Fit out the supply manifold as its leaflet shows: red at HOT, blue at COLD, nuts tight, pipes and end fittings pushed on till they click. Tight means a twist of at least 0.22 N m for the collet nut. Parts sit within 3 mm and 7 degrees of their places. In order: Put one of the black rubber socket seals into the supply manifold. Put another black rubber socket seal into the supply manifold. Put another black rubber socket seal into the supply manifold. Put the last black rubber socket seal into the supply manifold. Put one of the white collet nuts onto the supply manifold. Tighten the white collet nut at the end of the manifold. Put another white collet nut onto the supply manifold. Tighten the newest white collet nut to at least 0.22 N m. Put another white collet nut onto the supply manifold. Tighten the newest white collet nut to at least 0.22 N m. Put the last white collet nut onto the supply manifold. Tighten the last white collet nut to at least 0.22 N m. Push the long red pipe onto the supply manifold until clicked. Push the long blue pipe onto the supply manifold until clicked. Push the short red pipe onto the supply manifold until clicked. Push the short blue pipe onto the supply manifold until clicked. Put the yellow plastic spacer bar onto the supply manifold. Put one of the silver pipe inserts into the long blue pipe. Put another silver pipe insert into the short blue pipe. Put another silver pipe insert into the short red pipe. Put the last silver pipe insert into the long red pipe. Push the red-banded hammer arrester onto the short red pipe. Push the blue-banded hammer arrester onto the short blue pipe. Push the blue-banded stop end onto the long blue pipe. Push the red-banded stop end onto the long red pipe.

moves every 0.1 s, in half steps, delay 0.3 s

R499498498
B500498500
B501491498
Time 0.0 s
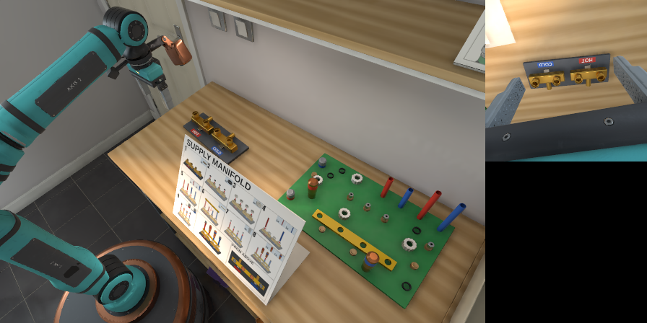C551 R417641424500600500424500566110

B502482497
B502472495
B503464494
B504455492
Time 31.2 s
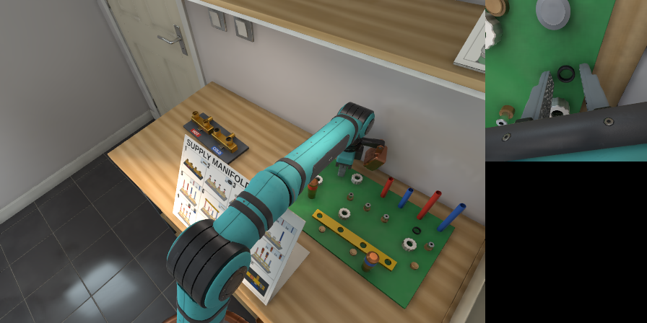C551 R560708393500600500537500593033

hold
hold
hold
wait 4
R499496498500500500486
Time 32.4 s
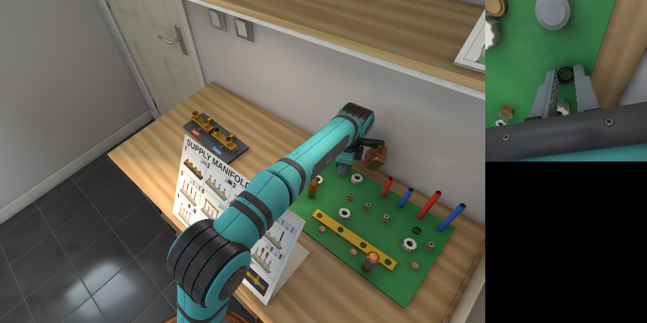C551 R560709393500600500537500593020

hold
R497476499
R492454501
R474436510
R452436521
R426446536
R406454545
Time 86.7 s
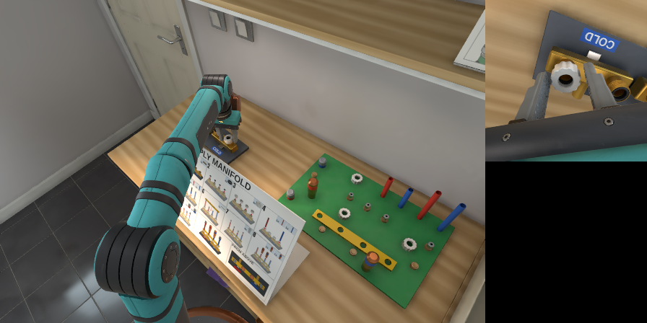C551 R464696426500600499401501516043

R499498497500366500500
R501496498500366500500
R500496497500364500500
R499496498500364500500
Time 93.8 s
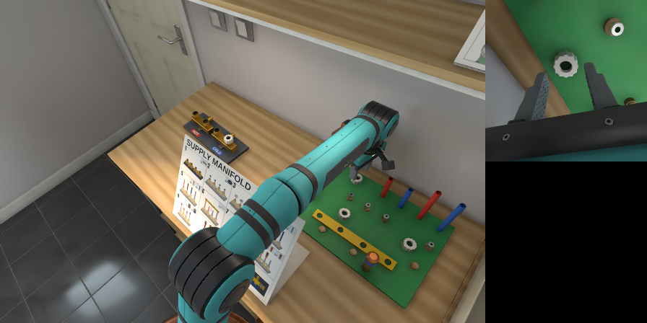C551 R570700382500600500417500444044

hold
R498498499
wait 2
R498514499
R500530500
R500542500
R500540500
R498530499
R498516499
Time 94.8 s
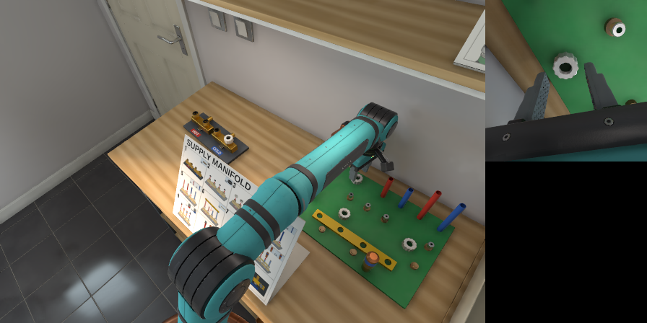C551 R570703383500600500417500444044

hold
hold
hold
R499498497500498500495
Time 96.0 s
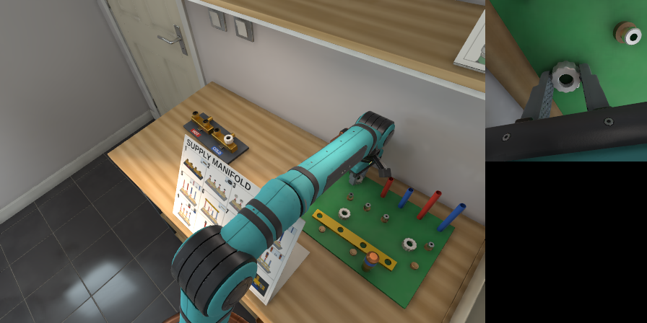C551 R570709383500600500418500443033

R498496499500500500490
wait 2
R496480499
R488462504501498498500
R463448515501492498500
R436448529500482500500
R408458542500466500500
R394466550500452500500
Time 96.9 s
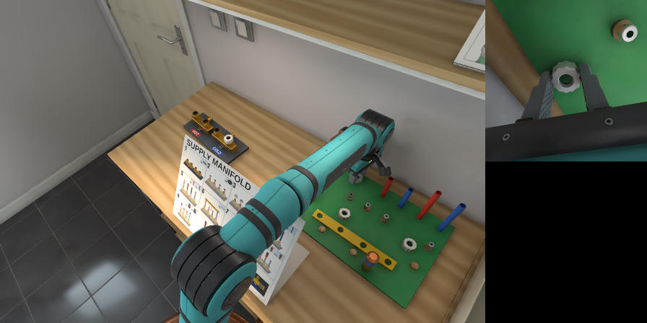C551 R569706383500600500418500443033

R386474553500438500500
R388478552500430500500
R388482550500424503500
R388484548499424503500
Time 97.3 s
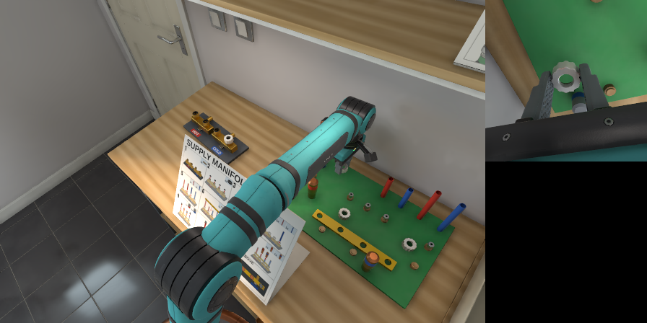C551 R556699390501600500429501429033

R389486550501424502500
R391486551500424500500
R390484551500422500500
R391484551500424502500
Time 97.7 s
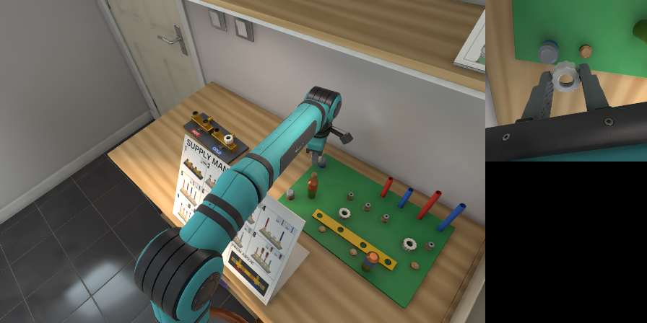C551 R536696399500600500467500406033

R391484550500424502500
R390484549500424502500
R390484550500424500500
R389484551502424501500
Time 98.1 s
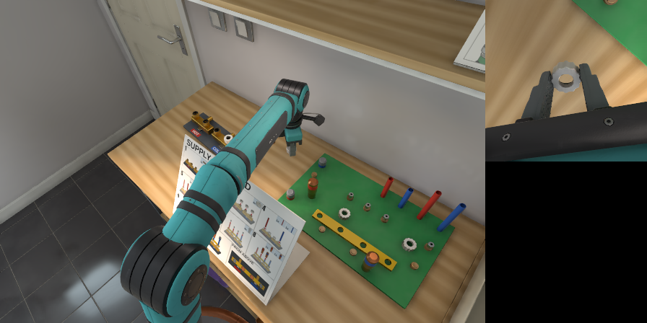C551 R514693410501600500520500402033

R391484550502424501500
R389482549500424503500
R388482550499430501500
R386482552500436500500
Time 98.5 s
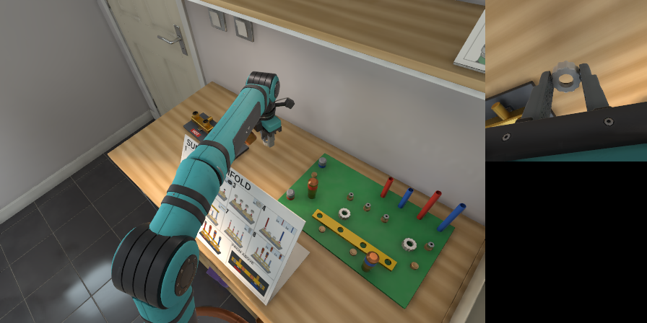C551 R497691418501600500558499418033

R384482554500452500500
R385482553501466502500
R391484551501482502500
R403490544
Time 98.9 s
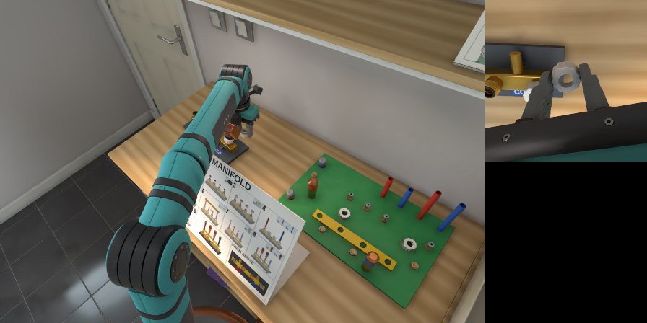C551 R477689427501600500587499451033

R427498532
R452504520
R475502507
R490500502
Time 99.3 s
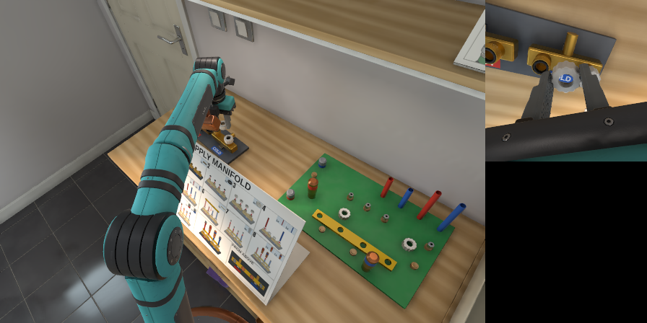C551 R458686437501600500594499465033

hold
hold
hold
hold
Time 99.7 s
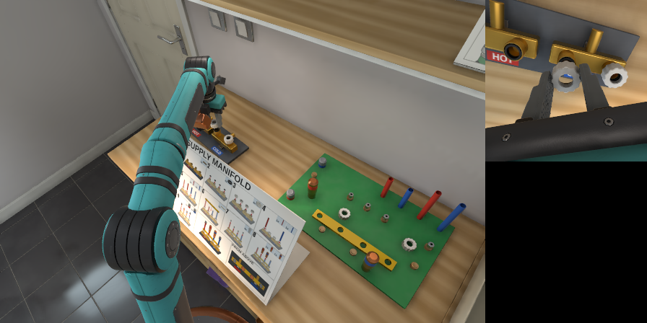C551 R451687440500600500594500465033

R501496497
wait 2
R502508495
R502520495
R502526495
R501522497
hold
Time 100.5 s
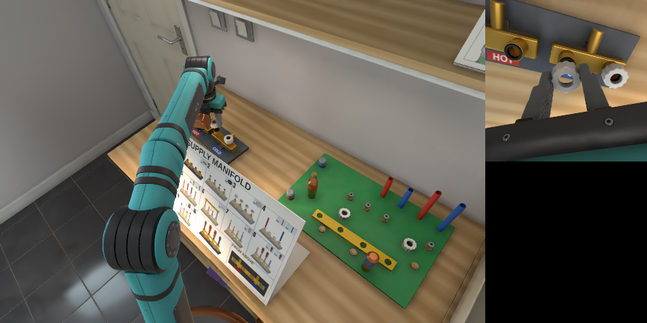C551 R451687440500600500594500465033

R499502498
hold
hold
R499500498
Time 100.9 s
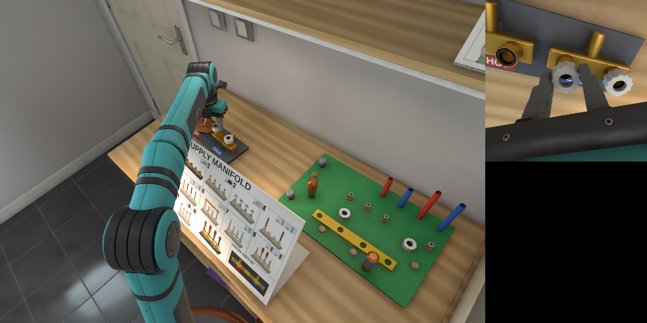C551 R452692439500600500594500465033

R499502498
R499506498
R499508498
R499508496
R499506496
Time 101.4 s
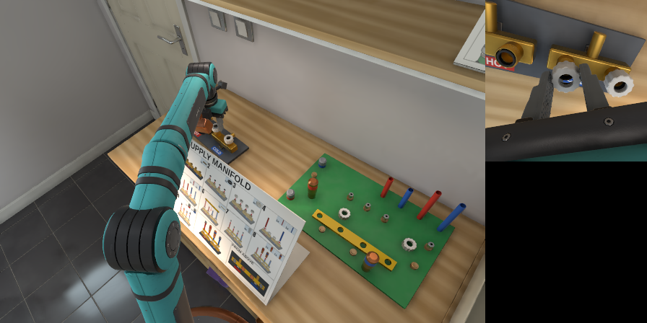C551 R452693440500600500594500465033

hold
hold
R499500498500544500500
R499500498500590500500
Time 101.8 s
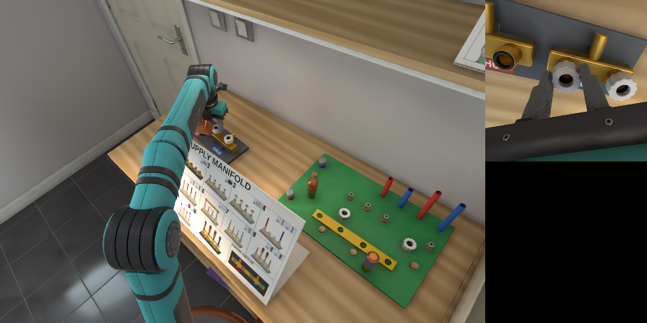C551 R451694440500600500594500465033

R499500498500624500500
R501500497501630502500
R500500497501632501500
R499500497500632500500
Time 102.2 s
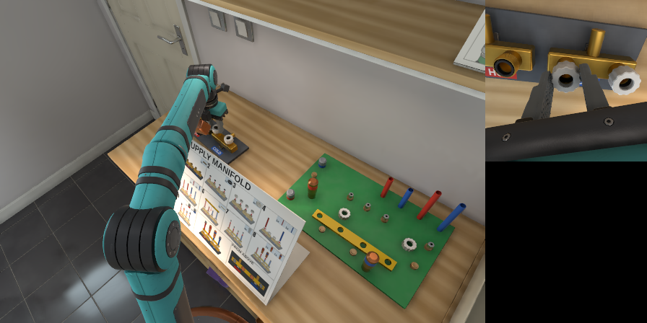C551 R451694440500600500584500445033

R499500497500634500500
R498500498500634500500
R500500498502634500500
R500500498502632500500
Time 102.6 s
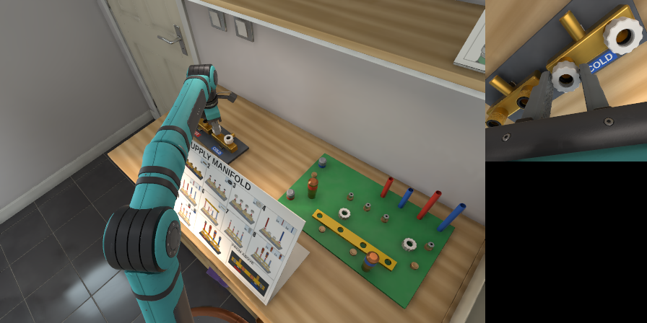C551 R451694440500600500519500402033

R499500498502632499500
R500500497500632500500
R500500497500632500500
R499500497500632500500
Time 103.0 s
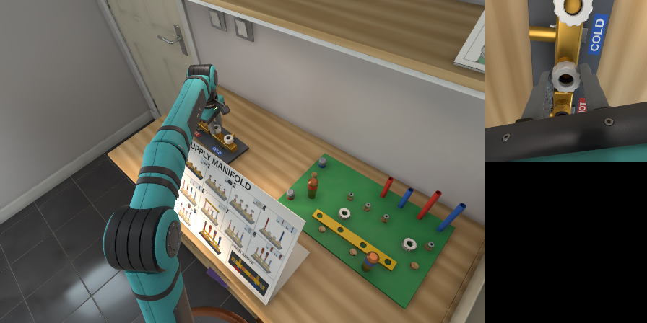C551 R451694440500600500434500425033

R499500497501632498500
R500500498500632498500
R500500498500632500500
R499500498500632500500
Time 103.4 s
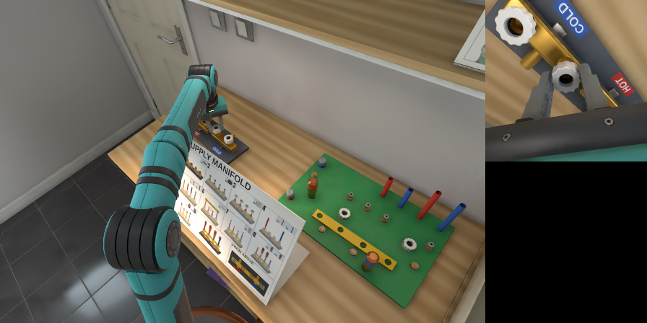C551 R451694440500600500401500486033

R501500497500634500500
R500500497500634500500
R500500497500632500500
R499500497498632499500
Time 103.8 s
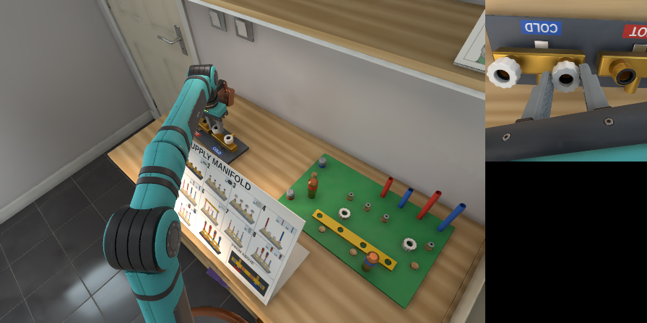C551 R452694440500600500422500562033

R499500498500632500500
R500500498500632500500
R500500496500632500500
R499500496500632500500
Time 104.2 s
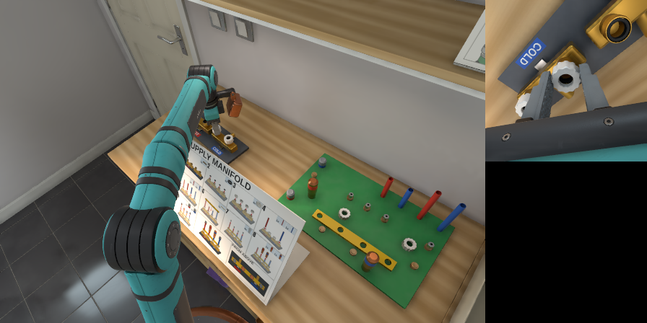C551 R452694440500600500491500600033

R499500498500632500500
R500500497499632501500
R500500497499612502500
R499500497500570500500
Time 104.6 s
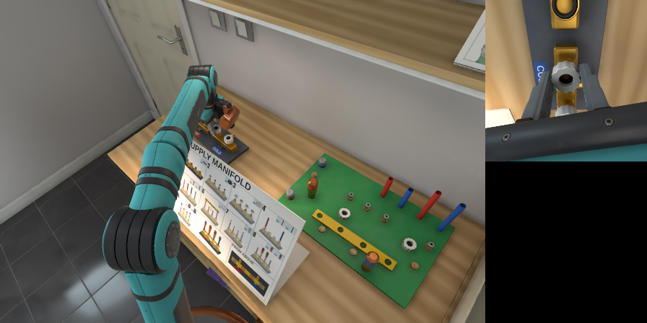C551 R452695440500600501573499568033

R499500498500530500510
hold
hold
R501496496
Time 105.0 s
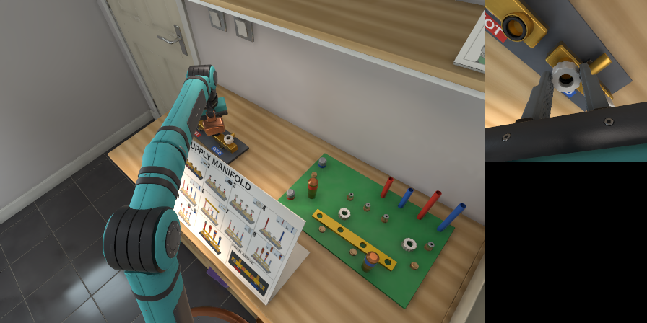C551 R451695440501600500599499516033

R501494496500478502500
R500494498500436500500
R500494498500396500500
R499496498500374500500
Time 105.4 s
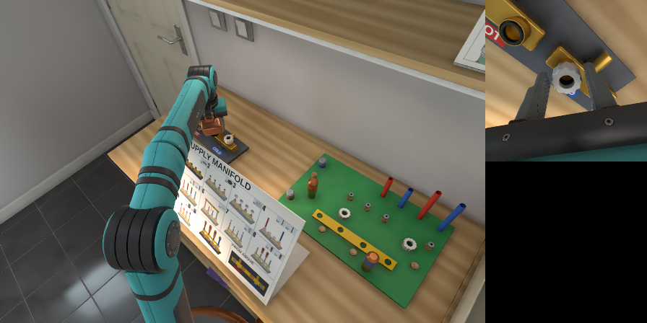C551 R451695440501600500599499513043

R499496497500370500500
R500496497500368500500
R500496497500368500500
R501496497500368500500
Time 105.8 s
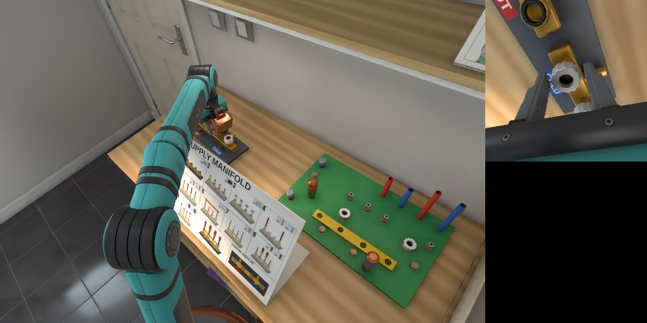C551 R451695440500600500580500560043

R499496498502368499500
R500496498502368500500
R498496496502368500500
R499498496500368500500
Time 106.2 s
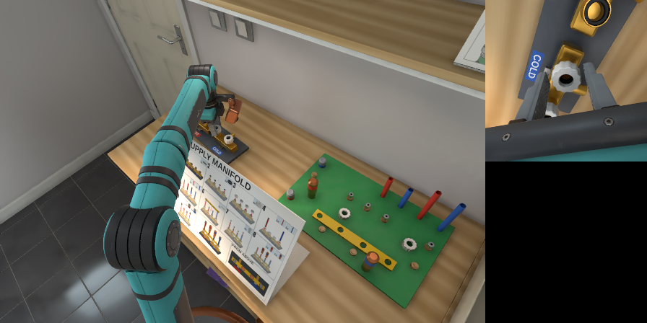C551 R451694440500600499511501599043

R499498497500368500500
R500498497500368500500
R500496497500368500500
R501496497500368500500
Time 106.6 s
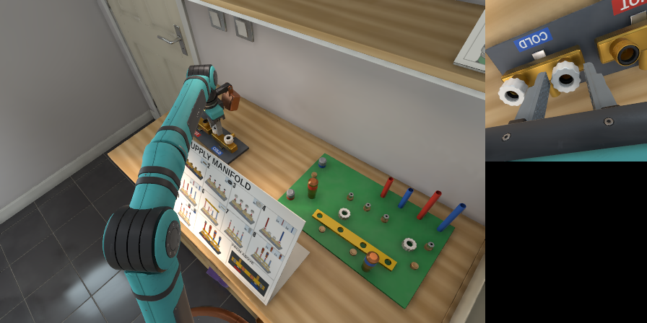C551 R451694440500600500428500569043

R500496498500368500500
R500498498500368500500
R500498498500370502500
R501496498499370502500
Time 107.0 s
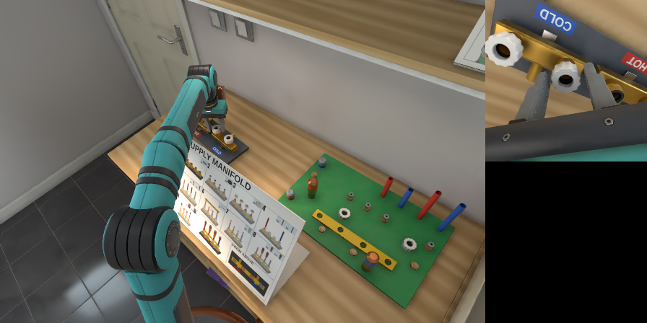C551 R451694440501600500400501494043

R501496498500368500500
R500496497500368500500
R499496496500368500500
R498496496500368500500
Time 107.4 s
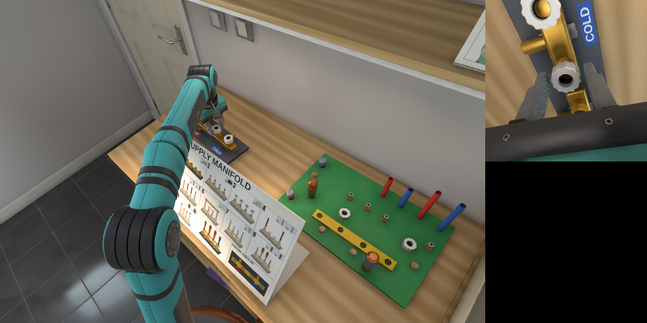C551 R451695440500600500435500424043

R500498498500368500500
R500498498500368500500
R500498498500368500500
R499496497500368500500
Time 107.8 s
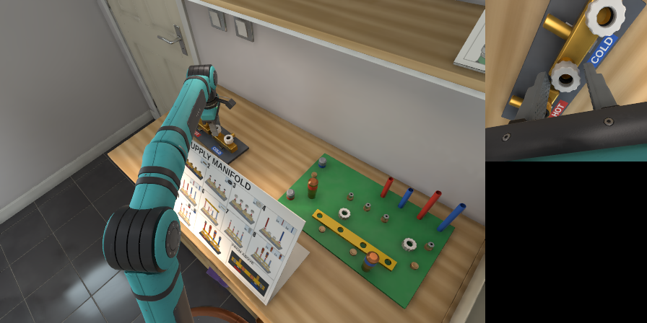C551 R451694440500600500511500401043

R500496497500372500497
R500496497499406499497
R501498497499450498484
R499496498500484500500
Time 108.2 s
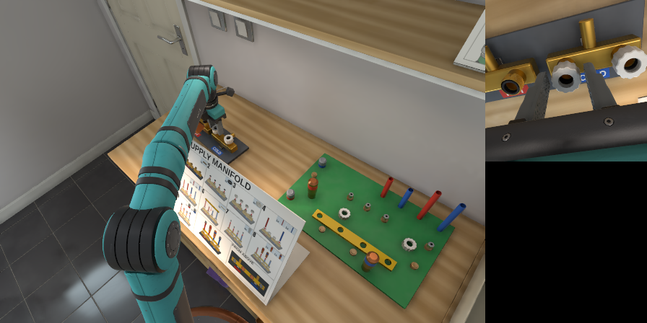C551 R451695440500600501580500440043

hold
hold
hold
R499498498500546500500
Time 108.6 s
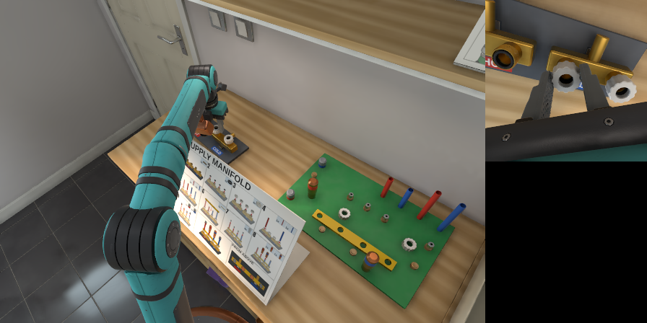C551 R451694440500600500595500469033

R499498498500592500500
R499498498500626500500
R499498498500630500500
R500498497500630500500
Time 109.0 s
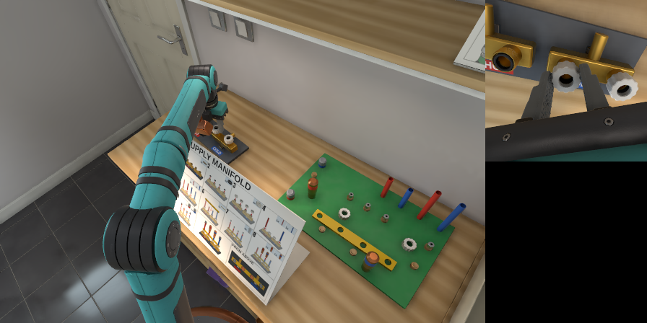C551 R451694440500600500590500456033

R500498497500632500500
R499498497500632500500
R498498498500632500500
R500498498500632500500
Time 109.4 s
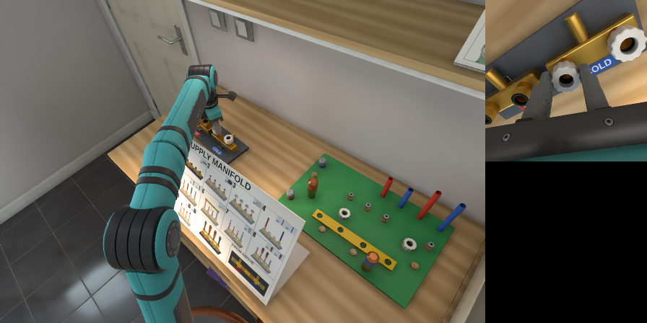C551 R451695440500600500521500402033

R500498498502632500500
R499498498500632500500
R499498498500632500500
R500498497500632500500
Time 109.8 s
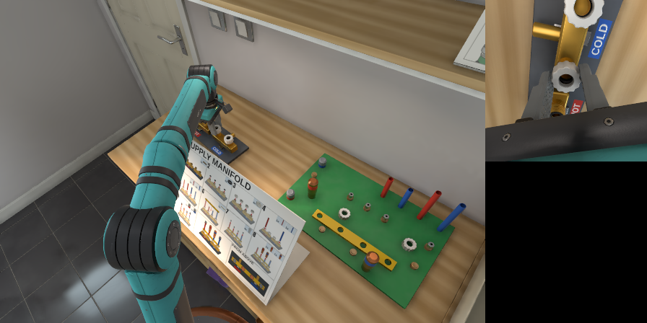C551 R451695440500600500452500412033

R499498497501632498500
R499498497503632499500
R498498498502632500500
R500498498500632500500
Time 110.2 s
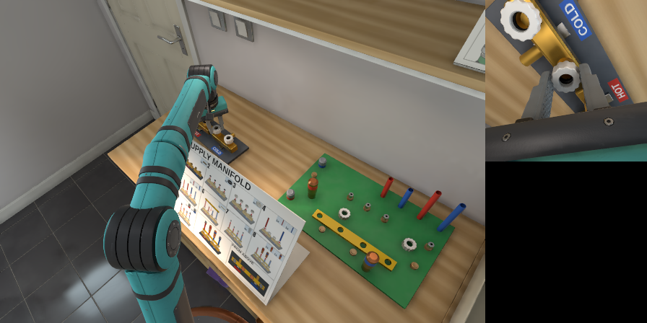C551 R451695440500600500403500475033

R499498498500632500500
R499498498500632500500
R499498498500632500500
R500498497500632500500
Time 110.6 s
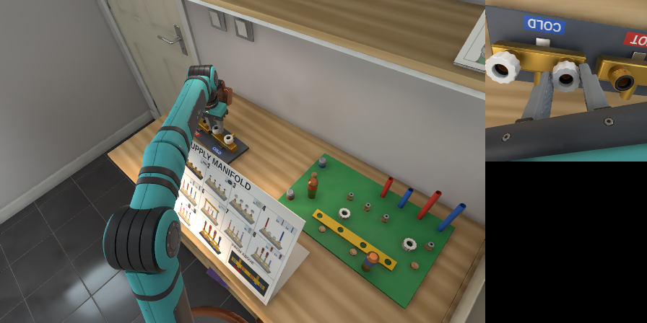C551 R451695440500600500415500553033

R499498497500632500500
R499498498500632500500
R498498498500632500500
R500498498500632500500
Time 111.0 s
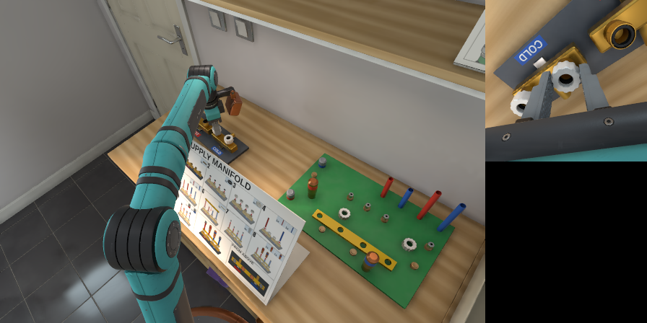C551 R451695440500600500481500598033

R499498498500632500500
R499498498500632500500
R500498497500632500500
R500498497500612500500
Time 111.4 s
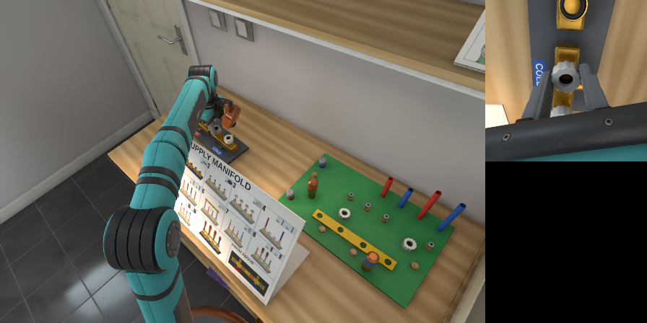C551 R451695440500600500558500581033

R499498497500568500500
R499498498500528500510
hold
hold
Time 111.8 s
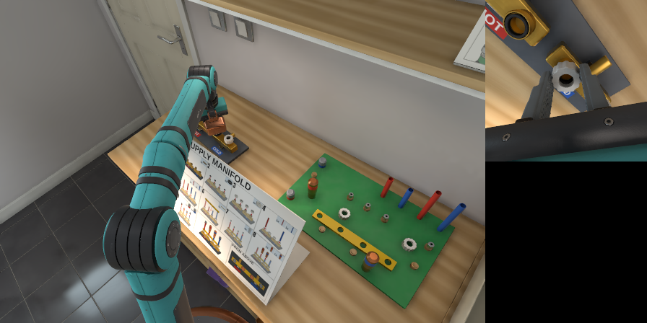C551 R451695440500600500598500519033

hold
R501496496500478500500
R501496496500436500500
R500496498500396500500
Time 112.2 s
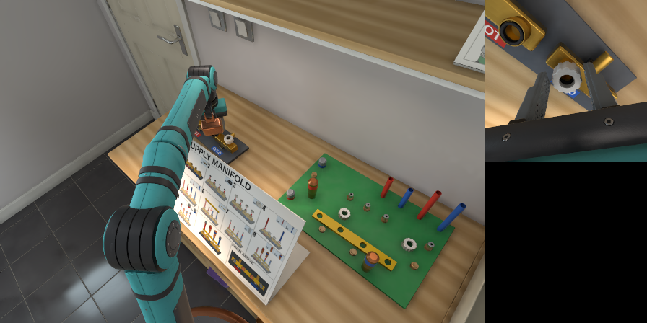C551 R451695440500600500599500513043

R501496498500374500500
R499498497500370500500
R500498497500368500500
R500496497501368502500
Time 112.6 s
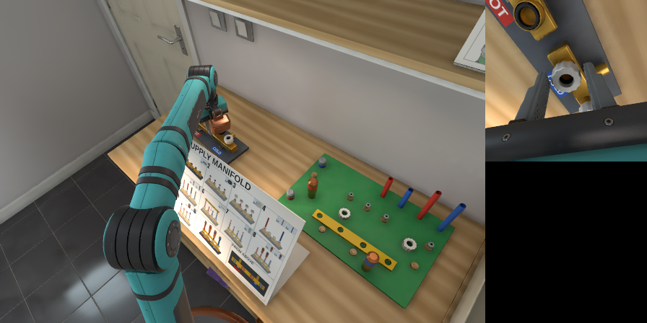C551 R451695440500600500585500552043

R499496498502368499500
R499496498502368499500
R500496496502368500500
R500496496500368500500
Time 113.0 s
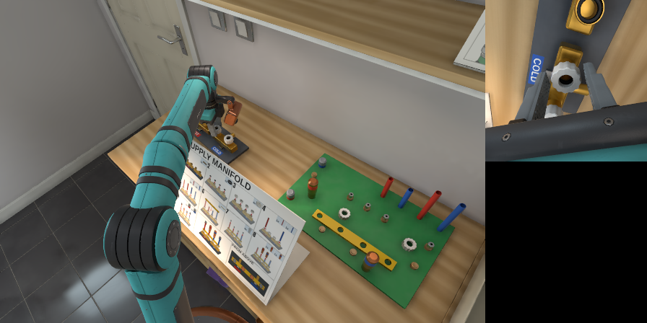C551 R452695440500600500511500599043

R501498496500368500500
R499498497500368500500
R500498497500368500500
R499496498500368500500
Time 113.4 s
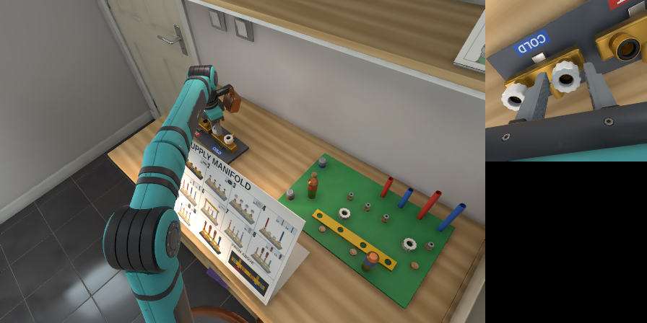C551 R451695440500600500443500582043

R499496498500368500500
R500496498500368502500
R500496496500370502500
R501496496500370500500
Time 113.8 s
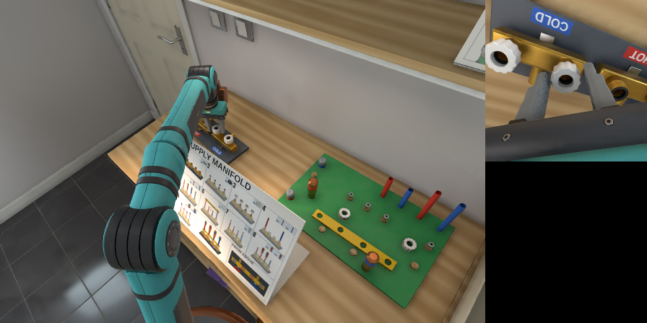C551 R451695440500600500401501515043

R501496498500368500500
R499498497500368500500
R500498497500368500500
R501498497500368500500
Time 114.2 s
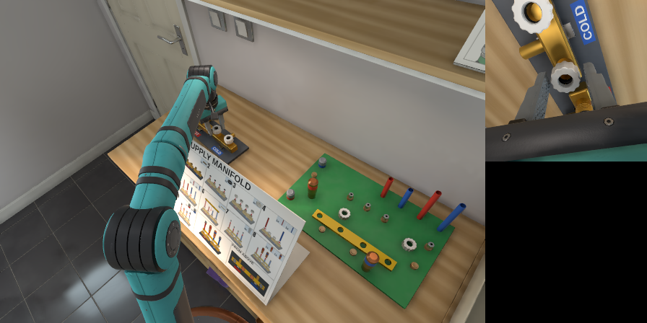C551 R451695440500600500421500439043

R499496498500368500500
R500496498500368500500
R500496498500368500500
R501496496500368500500
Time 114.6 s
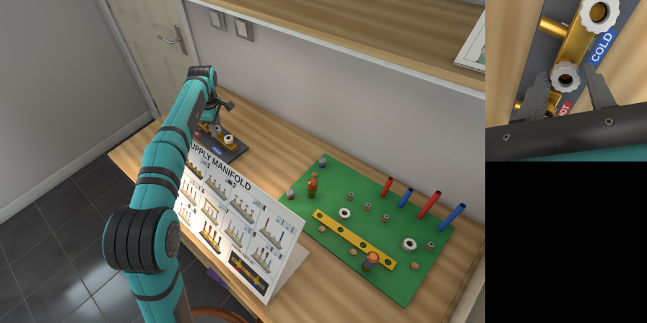C551 R451695440500600500501500400043

R499496497500368500500
R500498497498372499497
R499496499499406499497
R501498497500450500484
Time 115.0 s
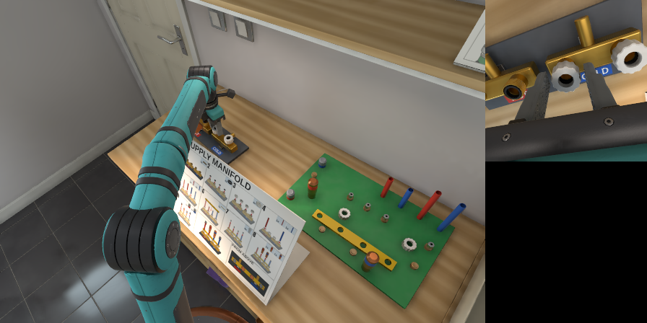C551 R451695440500600501566500425043

R499496498500484500500
hold
hold
hold
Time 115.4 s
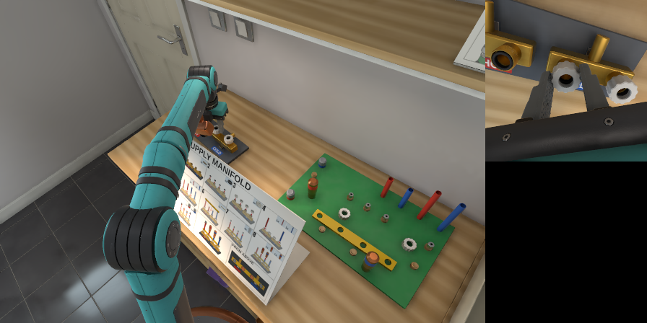C551 R451695440500600500595500468033

hold
R499498498500546500500
R499498496500592500500
R499498496500626500500
R499498498500632500500
R500498497500632500500
